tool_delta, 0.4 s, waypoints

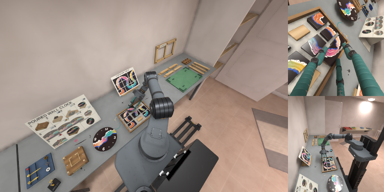R -136 884 547, -56 66 -49, -51 -75 -43, 60. Base. Head -41 52. Camera 951, 0 78 62, 100 0 0

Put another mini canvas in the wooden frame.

R501492499500500500497 B500500500 E501500
